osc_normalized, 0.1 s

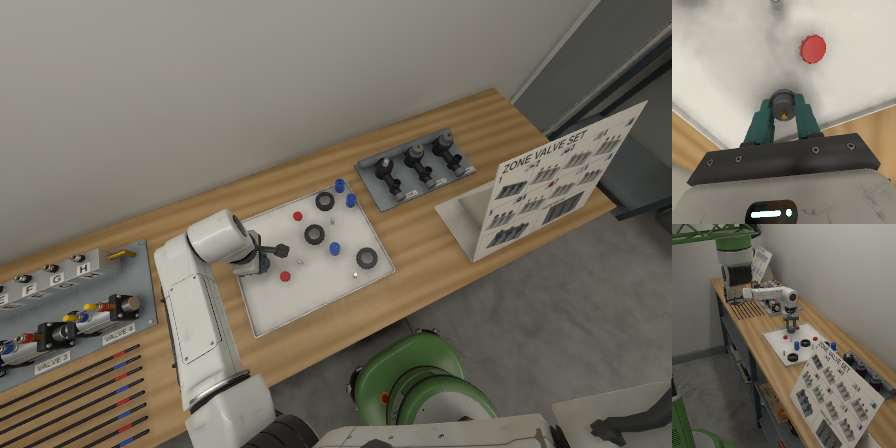R 702 286 31, 0 0 -100, -94 34 0, 31. Base. Head -28 68. Camera 493 168 629, 33 -18 -93, -47 -88 0

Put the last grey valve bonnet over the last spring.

[0.001, 0.001, 0.070, 0.000, 0.000, 0.000, 0.99, 0.000, 0.000, 0.000, 0.000, 0.000]
